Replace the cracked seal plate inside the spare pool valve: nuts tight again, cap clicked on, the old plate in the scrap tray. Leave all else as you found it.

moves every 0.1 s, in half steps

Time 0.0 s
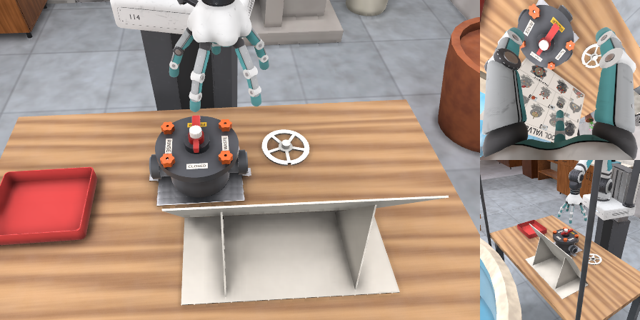C549 R492609395500600500599500484158t500410647i585472647m553573647r447573647l415472647e459495476

R499498502
R498502503500512500500t500504500i496501500m498497500r502497500l504501500
R499510506500532500500t500507500i493502500m496494500r504494500l507502500
R498516508500548500500t500510500i491503500m494492500r506492500l509503500
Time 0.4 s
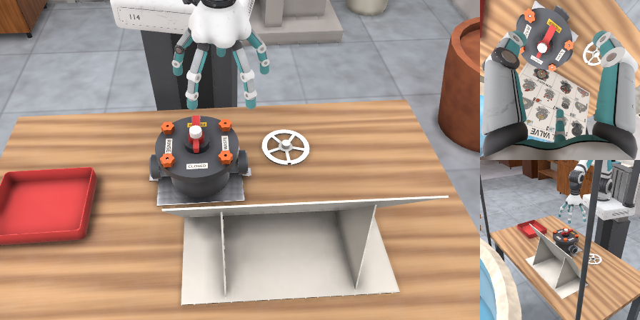C549 R493610395500600500595500469153t500416647i580474647m550568647r450568647l420474647e459495476

R499520509500560500500t500510500i491503500m494492500r506492500l509503500
R498520511500564500500t500509500i490503500m494492500r506492500l510503500
R498520511498564499500t500506500i490504500m494491500r506491500l510504500
R498520511498564499500t500505500i490504500m494491500r506491500l510504500
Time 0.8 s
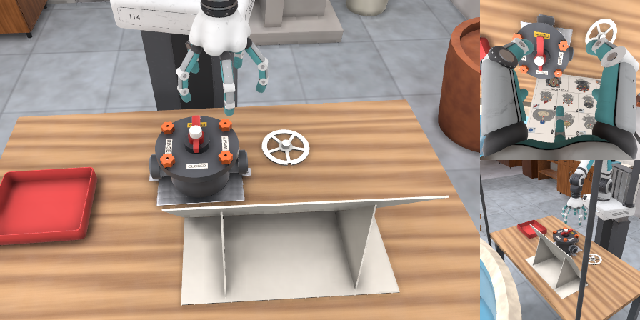C549 R493615397500600500571500429129t500426647i568478647m542558647r458558647l432478647e460496475

R499520509500566500500t500505500i490504500m494491500r506491500l510504500
R499522509500566500500t500506500i490503500m493491500r507491500l510503500
R498522511500566500500t500507500i489503500m493491500r507491500l511503500
R498520511500564500500t500508500i489503500m493491500r507491500l511503500
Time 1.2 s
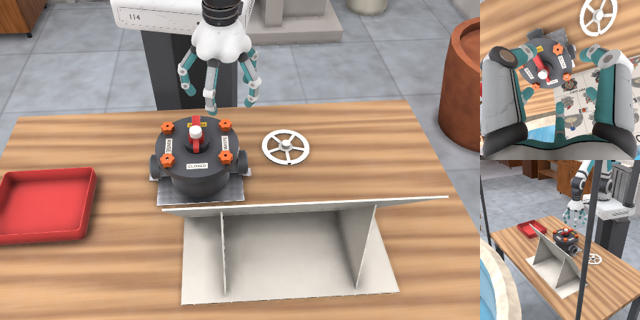C549 R493620399499600500529500404106t500434647i556482647m534547647r466547647l444482647e460496474

R499520509500564500500t500509500i489503500m493491500r507491500l511503500
R499520509498566499500t500509500i489504500m493491500r507491500l511504500
R498520511498566499500t500509500i489504500m493491500r507491500l511504500
R498520511501566498500t500509500i489504500m493490500r507490500l511504500
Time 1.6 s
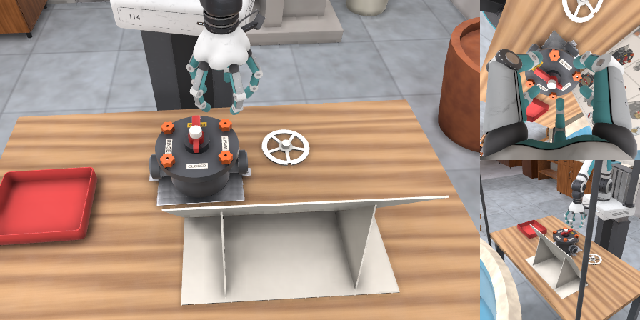C549 R493624400500600500481500402081t500445647i543486647m526537647r474537647l457486647e461496472

R498522511501566498500t500509500i489504500m493490500r507490500l511504500
R498522508500564500500t500510500i489504500m493490500r507490500l511504500
R498520508500564500500t500511500i488504500m493490500r507490500l512504500
R499520509500566500500t500511499i494502499m496495499r504495499l506502499
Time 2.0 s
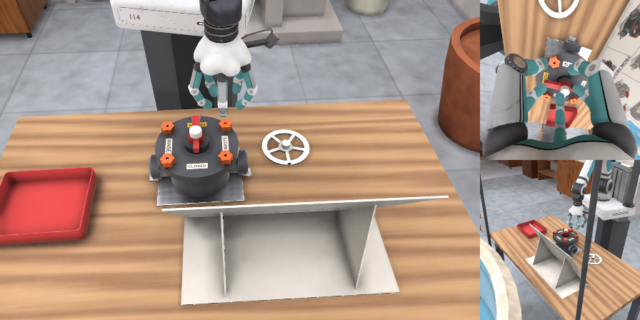C549 R493629402500600500438500422054t500458647i530491647m518525647r482525647l470491647e462497470

R498520511498566499500t500511499i495501499m497496499r503496499l505501499
R498522511498564499500t500511500
R499522509500564500500t500501500i496501499m498497499r502497499l504501499
R499520509500566500500t500507497i486504495m492488495r508488495l514505495
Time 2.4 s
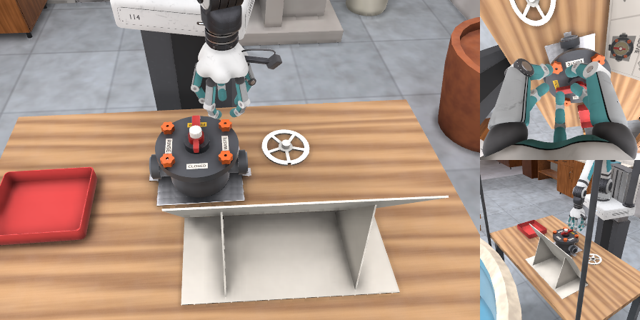C549 R493634403500600500411500454043t500468647i527491646m516523646r484523646l473491646e464498467

R499520509500566500500t500502500i499500500m500500501r500500501l501500500
R498520511500566500500t500504500i503499501m502502501r498502501l497499501
R499522509500566500500t500501502
R498522508500564500500t500504498i495502498m497496497r503496497l505502498
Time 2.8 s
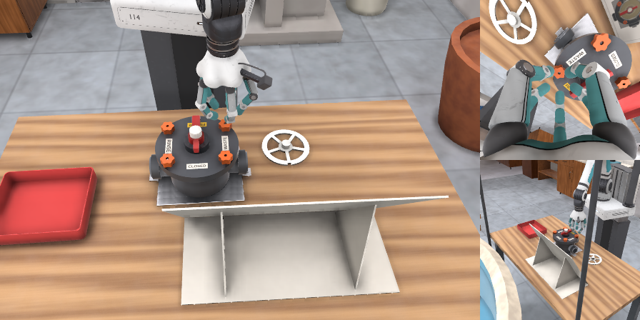C549 R493639405500600500400500507039t500471646i526491646m516522646r484522646l474492646e465498465

R499522506500564500500t500510495i484505492m490487492r510487492l516505492
R499524506498558499500t500500501i502500501m501502501r499502501l498499501
R498528503498548499500t500497502i507498503
R498532503500532500500t500495503
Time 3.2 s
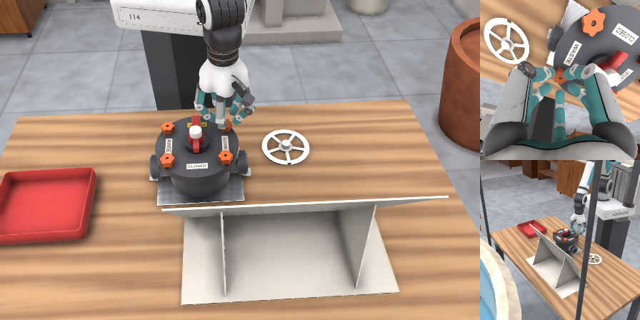C549 R493645406500600500411500545036t500473646i524492646m515520646r485520646l476492646e467500461

R499530502500514500500i503499502m502503502r498503502l497499502
R499522502t500503500i497501500m498497500r502497500l503501500
R497512501t500507500i493502500m496494500r505494500l507503500
Rt500510500i490503500m494491500r506491500l510503500
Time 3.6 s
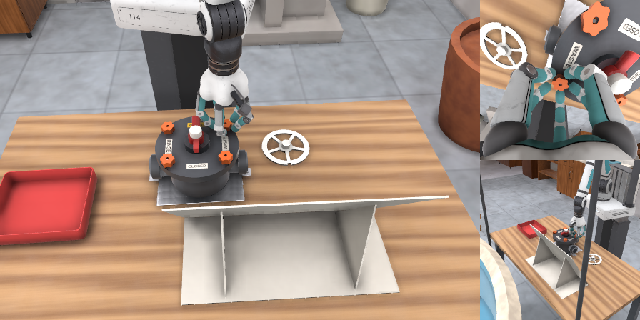C549 R493650406500600500412500548030t500477646i522493647m513518647r487518647l478493647e469502457

R499500502i496501500m497496500r503496500l505502500
Rt500502500i499500500m500499500r503495500l505502500
Rt500505497i492503495m494492495r505493495l508503495
Rt500513492i480506488m487483487r511484488l519506488
Rt500518489i474508483m483477482r515479483l525508483
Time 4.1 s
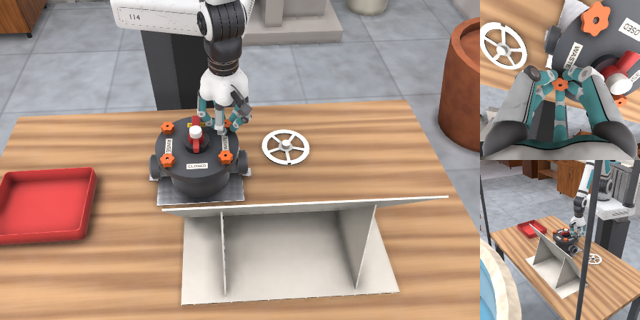C549 R493650406500600500412500548023t500481646i519494646m512516647r490515646l482494647e469502456

Rt500514492i479506487m486481486r512484487l520506487
Ri479506488m487482487r511484488l519507488
Rt500513493
R498494503
hold
Rt500514492i478506486m486480486r512483487l520508487
Rt500516490i475507484m485478484r514481485l522509485
Rt500518489i473508482m483476481r515479483l525510482
R498494503500494500500t500519488i472508480m482475480r516478481l526510481
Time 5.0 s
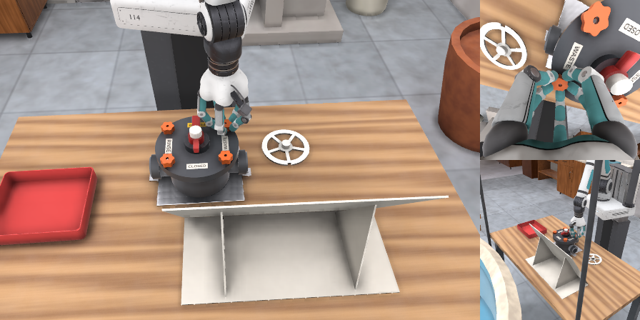C549 R493650406500600500412500547022t500481646i519494646m512516646r490514646l483494646e469502457

R498494503500472500500
R498494503500446500500i472508481r516478482
R498494503500422500500
R498494503500404500500
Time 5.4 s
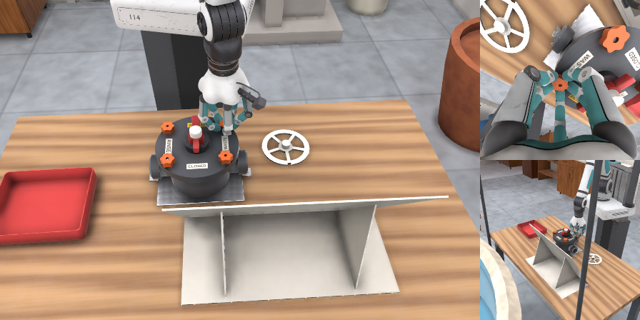C549 R493650406500600500400500505021t500481646i519495646m512516646r490514646l483494646e469502457

R499494502500394500500
R499494502500394500500
R498494503500394500500m483475480l525511482
R498494503500394500500
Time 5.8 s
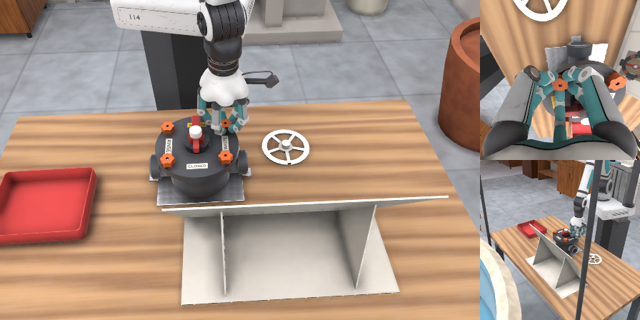C549 R493650406500600500426500433021t500482645i519495646m512516646r490515646l483494646e469502457

R498494503500394500500
R500494504500394500500
R500494504500394500500
R500494504500394500500
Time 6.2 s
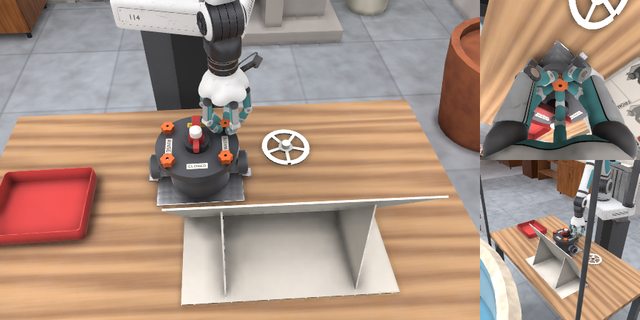C549 R493650406500600499494499400022t500482645i518495646m512516646r490515646l483494646e469502457

R500494504500394500500
R500494504502392501500
R500494504502392501500
R500494504500394500500
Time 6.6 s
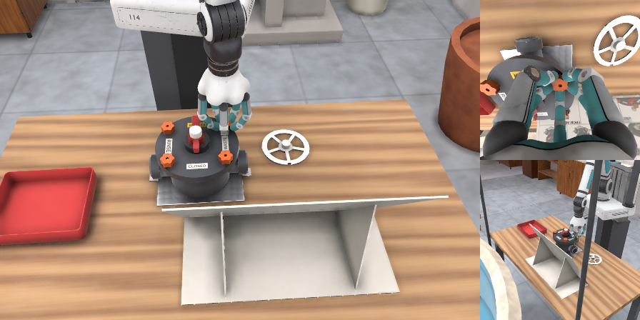C549 R493650406500600500567500426022t500482645i518495646m512516646r489515646l482494646e469502457

R500494504500394500500
R500494504500394500500i472506481r518478481l526512481
R500494504500394500500
R499494506500394500500
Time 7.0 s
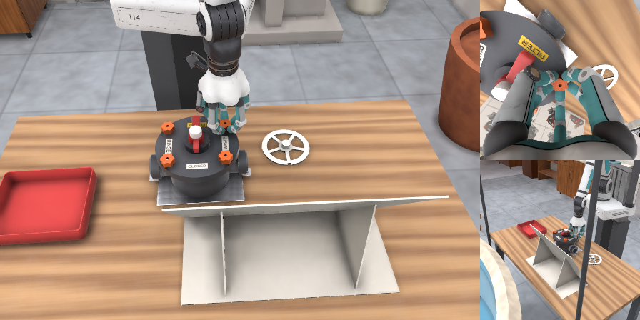C549 R493650405500600500600500494021t500481645i518494646m512516646r490515646l482494646e469502457

R499494506500394500500
R499494506500394500500
R497494505500394500500
R497494505500394500500
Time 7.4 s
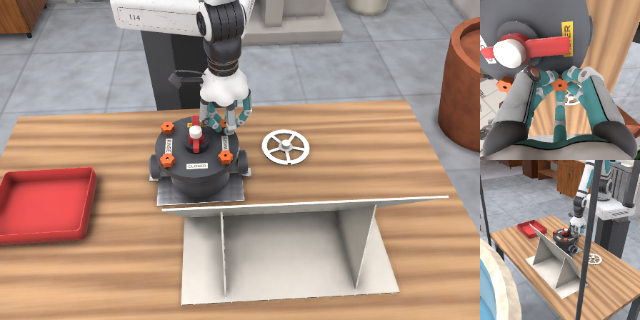C549 R493650405501600500575500566021t500481645i518494646m512516646r490515646l482494646e469502457

R497494505500398500500t500513493i480505488m487482487r513484488l519509488
R497494505499414502500t500504498i494502497m496494497r504495497l506503497
R497494505499436502500t500499500i501500500m500501500r499500500l499500500
R498492503500464500500r500501500
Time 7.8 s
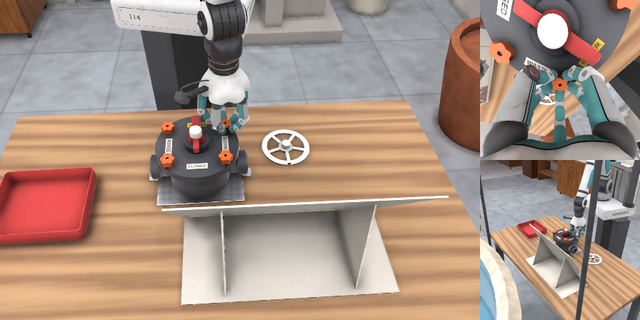C549 R493649406500600500528500596025t500479646i520494647m512517647r488515647l480493647e469502457

R498492503500494500500t500500499m501500499
R498490503500526500500t500500499i500500499m501500499r500501499l500501499
R498492503500554500500t500498499i502499499m502502500r499502499l498500499
R498494503500580500500t500495500i505498500m503504501r496505500l496499499
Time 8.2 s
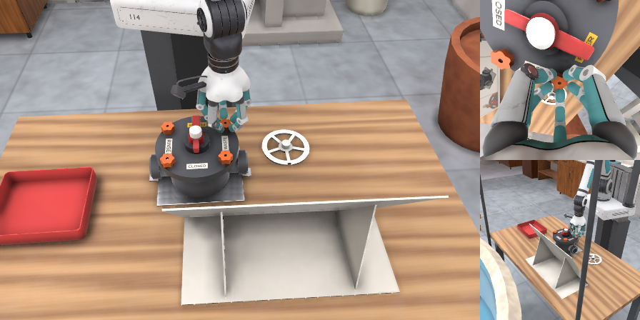C549 R493648406500600500551500586028t500477646i521494646m514518646r488517646l479493646e468501458

R498498503500598500500t500494500m502504500l495498499
R499498502500604500500t500496501l497499500
R497498501501606498500t500500501
R497498501501606498500m501501500
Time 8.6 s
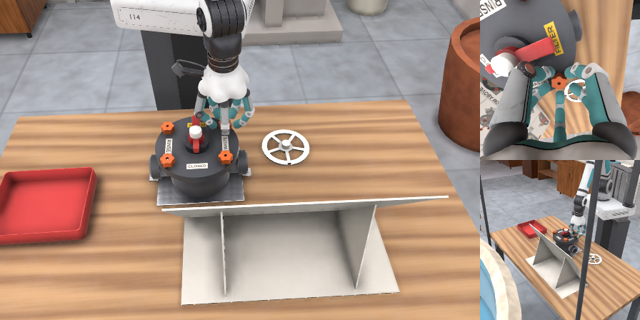C549 R493648406500600500597500526037t500473647i525492646m515521646r485521647l475492646e468501458

R499498502500606500500t500501500
R499498502500606500500
R499498502500606500500
R499498502500606500500
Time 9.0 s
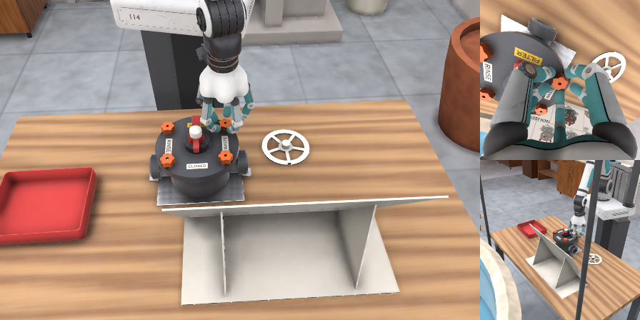C549 R493648406500600500587500451037t500474646i525492646m516521646r485521647l475492646e468501458

R499498502500606500500
R497498501500606500500
R497498501500606500500
R499498502500606500500
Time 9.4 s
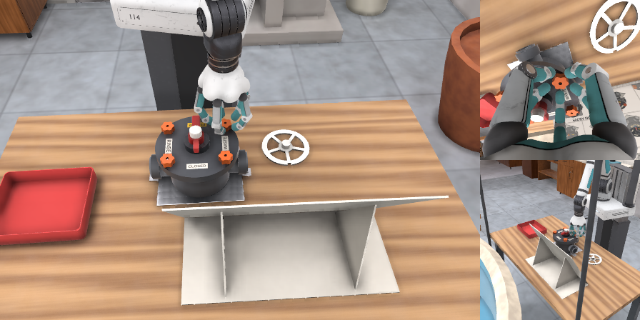C549 R493648406500600500536500407037t500474646i525492646m516521646r485521647l475492646e468501458

R499498502500606500500
R499500502500606500500
R498500503498606499500
R498498503498606499500
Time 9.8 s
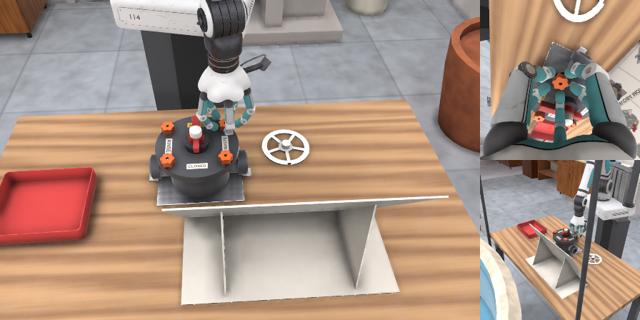C549 R493648406500600500452500413037t500474646i525492646m516521646r485521647l475492646e468501458

R497498501501606498500
R497498501501606498500
R499498502500606500500
R499498502500606500500
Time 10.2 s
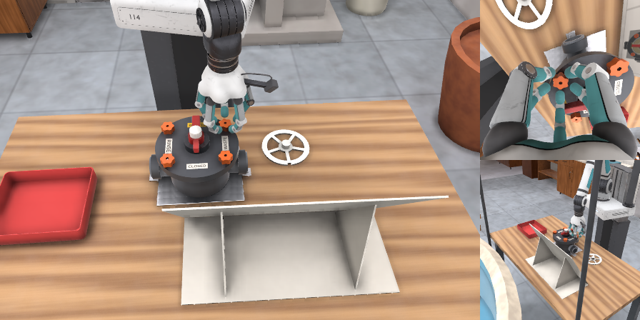C549 R493648406500600500404500472037t500474646i525492646m516521646r485521647l475492646e468501458

R499500502500606500500
R499504502500602500500t500502500i499500500m499499500r501498500
R499504502500586500500t500505500i495501500m497496500r503495500l504501500
R498502503500564500500t500509500i492502500m495493500r505493500l507502500
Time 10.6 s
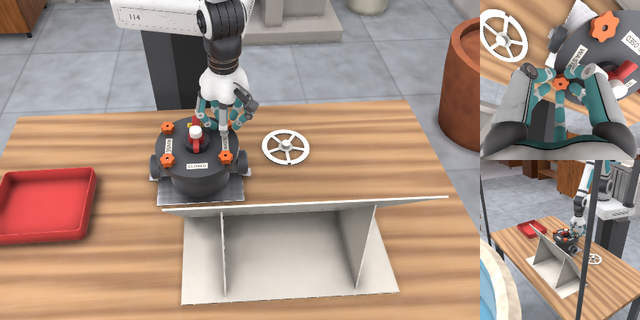C549 R493649406500600500408500539031t500477647i523492647m514520646r486519647l477492646e469502457

R498500503500534500500t500505500i491503500m494492500r503496500l510503500
Ri495502500m497496500r503496500l504501500
Rt500499499i501500499m500500499r501499499l504501500
R496500502500500500500t500507497i491503495m495493495r505493496l506502496
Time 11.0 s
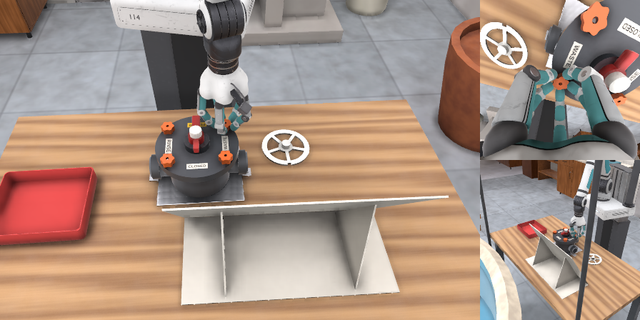C549 R493649406500600500412500547026t500478647i521493647m513517647r489516647l482494647e469502457

R497500501500494500500t500515492i480507488m488483488r511485489l517506489
R499500502500472500500t500521489i473509483m484478484r515479484l523508484
R499498502500446500500t500521488i472510481m483476482r516478482l525509483
R498498503500422500500t500515492i478506487m489481488r512484488l518507489
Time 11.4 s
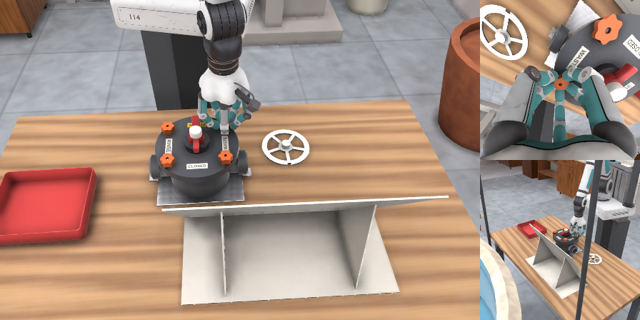C549 R493649406500600500402500522021t500481646i519495646m510517646r489514646l484494645e469502457

R498498503498404499500t500517491i476507485m488479486r514482486l520508487
R498498503498396499500t500519489i473507483m487476483r516480484l523510484
R499498502500394500500t500521488i471508480m486474481r517477481l525510482
R499498502500392500500
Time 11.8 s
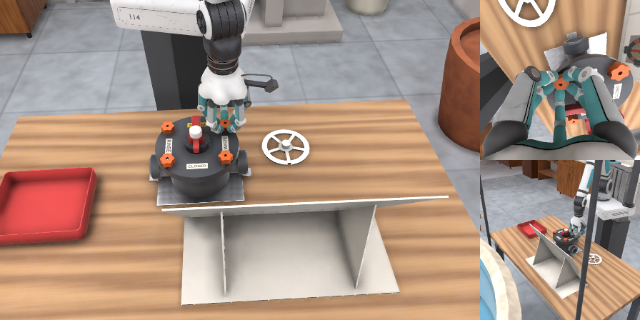C549 R493649406500600500414500449021t500482646i519495646m510517646r489515646l484494645e469502457

R499498502500392500500l525510482
R499498502500394500500t500520488m486473481
R501498503500394500500
R501498503500394500500
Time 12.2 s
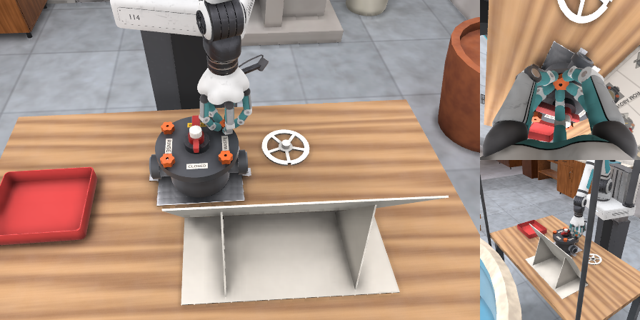C549 R493649406500600500466500406021t500482646i519495646m510517646r489515646l484494645e469502457

R501498503500394500500
R500498504500394500500
R500498504500394500500i471507481m487472481l525511482
R500498504500394500500
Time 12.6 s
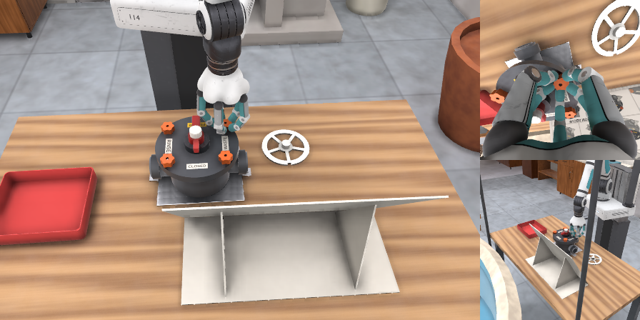C549 R493649405500600500551500414021t500482646i518495646m510516646r489515646l483494645e469502457

R500498504500394500500
R500498504500394500500
R499498506500394500500
R499498506500394500500
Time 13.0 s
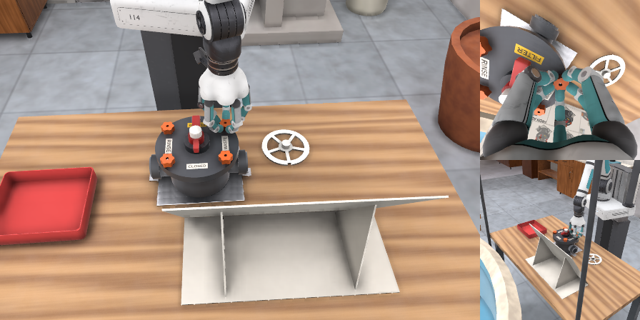C549 R493649405500600500597500474021t500481646i518494646m510516646r489514646l483494645e469502457

R499498506500394500500i471507481m488472480r518478481l525512482
R499498506500394500500
R499498506500394500500
R499498506499394502500
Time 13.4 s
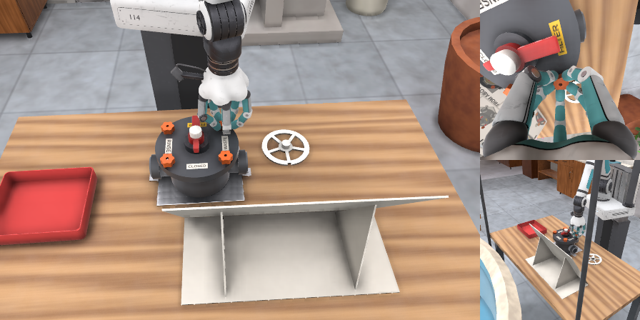C549 R493649405500600500587500550021t500481646i518494646m511516646r490515646l483495645e469502457

R499498506499392502500
R496498507500398500500t500515492i479505487m490481487r512483488l518509488
R496498507500414500500t500505498i493502497m497494497r504495497l506503497
R497498505500436500500t500500499i500501500m500501500r500501500l499500500
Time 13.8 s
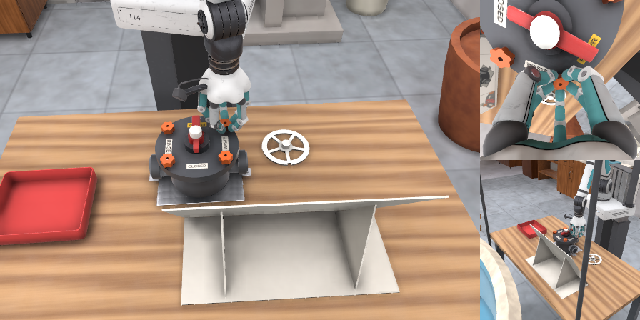C549 R493649406500600499536501593023t500480647i519494647m511516646r489515646l483494646e469502457

R497496505500464500500t500500499i501500500r500501500
R495494504500494500500t500500499m501500499
R496494502500526500500t500500499i500499499m501500499r500501499l500501499
R498492503501554498500t500498499i503499499m503502500r499503499l498500499
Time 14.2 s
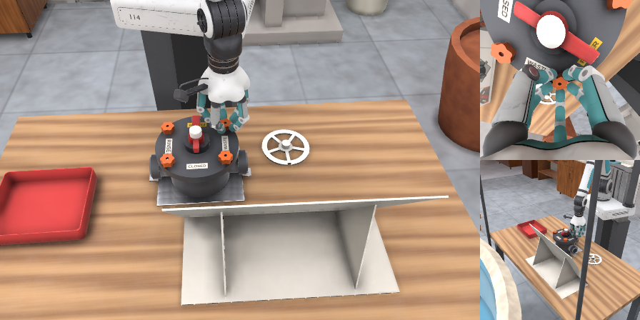C549 R493648406500600500538500592027t500478647i520493646m512518646r488517646l480493646e469501458

R498494503501582498500t500495500i505498500m504504500r496505499l495499499
R498496503500598500500t500495500r496505500l494498500
R499498502500604500500r497503501l496499501
R500498500500606500500t500499500
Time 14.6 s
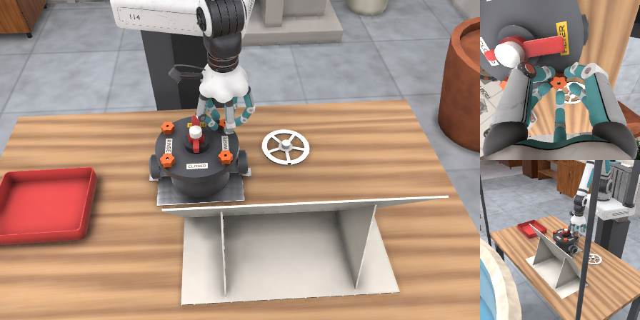C549 R493648406500600500589500545037t500473646i525492647m515521646r485522646l475492646e468501458

R497500501500608500500
R497500501500606500500t500501500
R499500502500606500500
R499498502500606500500
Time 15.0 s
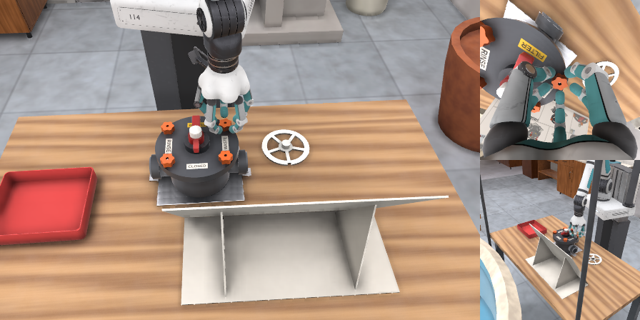C549 R493648406500600500595500468037t500474646i525492647m515521646r484522647l475492647e468501458

R499498502500606500500
R497498501500606500500
R497500501500606500500
R499500502500606500500
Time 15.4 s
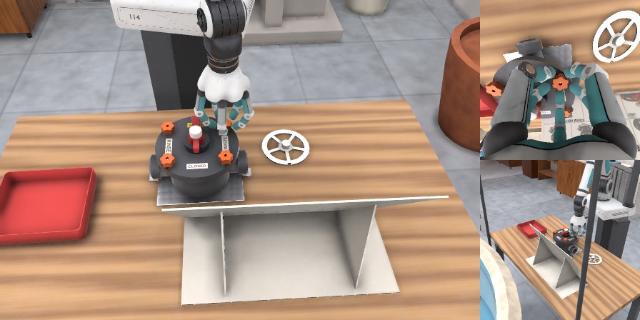C549 R493648406500600500545500411037t500474646i525491647m515521646r484522647l475492647e468501458

R499500502498606499500
R499498502498606499500
R497498501501606498500
R497498501501606498500
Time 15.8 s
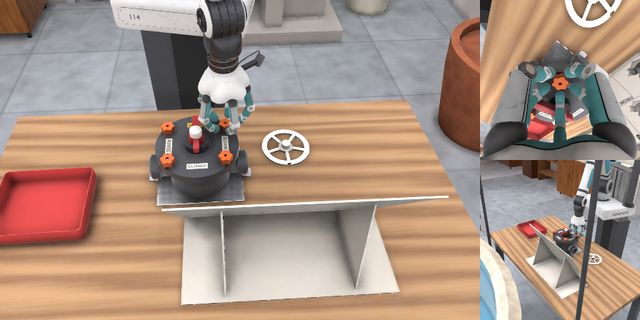C549 R493648406500600500469500405037t500474646i525491647m515521646r484522647l475492647e468501458

R499500502500606500500
R499500502500606500500
R499498502500606500500
R496498502500606500500
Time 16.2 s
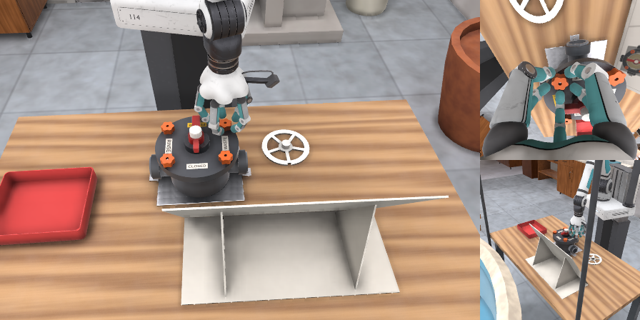C549 R493648406500600500411500454037t500474646i525491647m515521646r484522647l475492647e468501457

R498500503500606500500
R499502502500606500500
R499504502500602500500t500502500i498501500m500499500r501498500l502500500
R499504502498586499500t500505500i495502500m497496500r503496500l505502500
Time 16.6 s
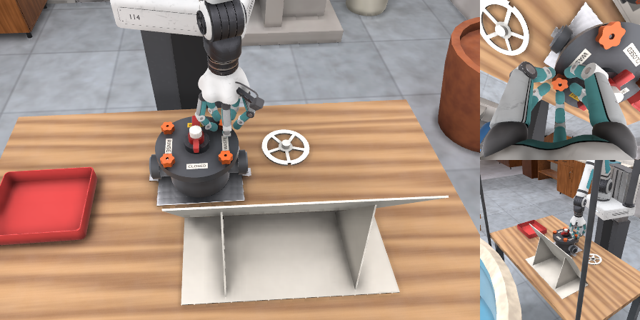C549 R493649406500600500404500527036t500475646i524492647m515521646r485521647l475492647e469502457

R499504502500564500500t500508500i491503500m495493500r505493500l509503500
R497500501500534500500t500504500i495502500m494492500r503496500l505502500
Rt500500501i494502500m497496500r503496500l506502500
Rt500502499i497501498m499499499r502498498l503501498
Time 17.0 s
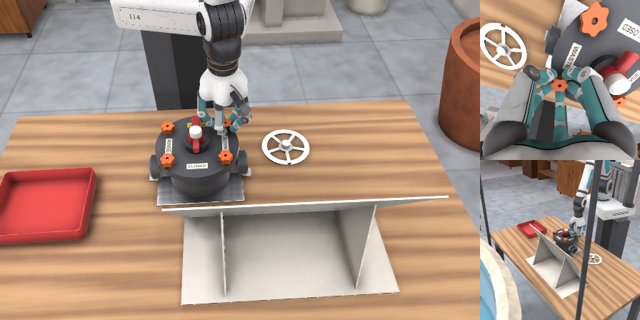C549 R493650406500600500412500548026t500478647i519493648m512516647r488517647l481494648e469502457

Rt500511495i486505492m493490493r509488493l514504492
R499500502500494500500t500519490i476509484m487482486r514480485l524507484
R499498502500474500500t500522486i471510479m484477481r517476480l529509479
R499496502500448500500t500521487i472510480l528509480
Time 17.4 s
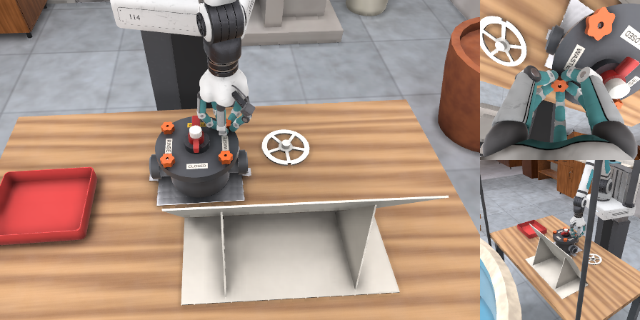C549 R493650405500600500407500536022t500481646i517494646m510515645r489516646l482495646e469502456

R498496503500420500500i473510481r516476481
R498496503498402499500m485478483l528508481
R498496503498394499500t500520488
R498496503500394500500
